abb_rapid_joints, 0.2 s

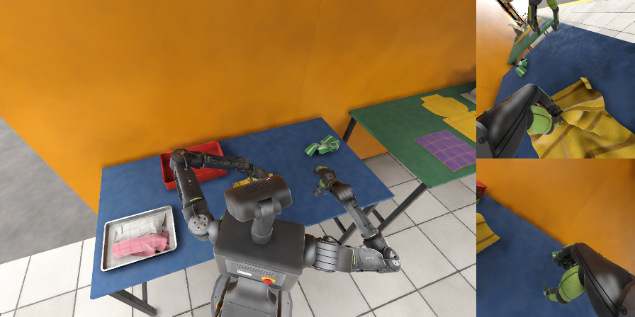R joints 27 59 -22 126 46 -56 28, 501 -228 938, 40 16 -90, 85 32 43, 52, tips 15 14 124, 21 81 125, 4 80 125, -13 81 122, -27 83 109. L joints 102 40 -114 113 79 -35 21, 449 58 863, 0 0 -100, -54 84 0, 0, tips 15 -37 125, 22 -51 126, 6 -50 126, -12 -47 121, -28 -49 110. Torso joints 348. Base. Camera -293 -15 1909, 64 18 -74, 24 -97 -2
T_ROB_R: MoveAbsJ [27.2,58.8,-21.5,126.0,45.6,-55.7,27.9], vmax, fine, tool0;
T_ROB_R: g_MoveTo 51.8;
T_ROB_R: Set_thumb [14.9,13.5,124.5];
T_ROB_R: Set_index [21.3,80.5,125.1];
T_ROB_R: Set_middle [4.3,80.0,124.8];
T_ROB_R: Set_ring [-12.8,81.1,121.7];
T_ROB_R: Set_little [-27.3,83.1,109.5];
T_ROB_L: MoveAbsJ [102.0,40.2,-114.3,112.8,79.0,-35.5,21.1], vmax, fine, tool0;
T_ROB_L: g_MoveTo 0.0;
T_ROB_L: Set_thumb [15.0,-37.2,124.7];
T_ROB_L: Set_index [22.0,-50.5,125.8];
T_ROB_L: Set_middle [6.4,-50.1,126.3];
T_ROB_L: Set_ring [-12.5,-47.0,121.5];
T_ROB_L: Set_little [-27.5,-48.9,109.5];
Set_torso [347.8];
Set_base [0.0,0.0,0.0];

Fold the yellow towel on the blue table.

T_ROB_R: Set_thumb [15.0,13.4,124.5];
T_ROB_R: Set_index [21.2,80.6,125.1];
T_ROB_R: Set_ring [-12.7,81.2,121.8];
T_ROB_R: Set_little [-27.3,83.2,109.5];
T_ROB_L: MoveAbsJ [102.9,40.3,-113.7,112.9,80.3,-36.3,20.6], vmax, fine, tool0;
T_ROB_L: Set_thumb [20.0,-76.5,103.8];
T_ROB_L: Set_index [17.8,-26.5,113.4];
T_ROB_L: Set_middle [5.5,-36.8,119.1];
T_ROB_L: Set_ring [-12.3,-46.8,121.2];
Set_base [0.1,0.1,0.0];
